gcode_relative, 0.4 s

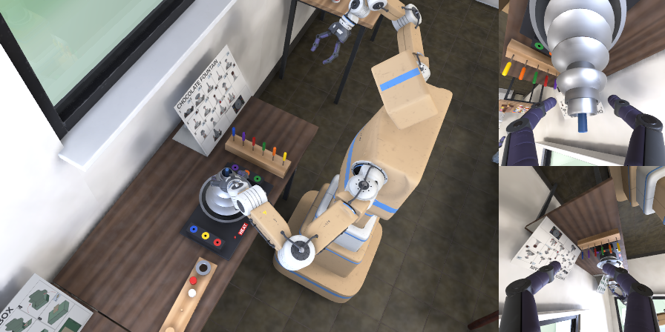R 400 -300 376, 32 55 -77, -86 50 0, 65, tips 0 -41 146, 0 40 147. L 466 353 299, 50 -50 -71, 71 70 1, 80, tips 0 49 146, 0 -48 146. Base. Camera 104 993 1647, 20 -46 -87, -88 -48 5

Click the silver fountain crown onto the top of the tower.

T1 G91 G1 X0.0 Y0.0 Z0.0 A0.0 B0.0 C0.0 S65.7
T2 G91 G1 X-24.9 Y29.9 Z24.2 A0.0 B0.9 C5.2 S80.7
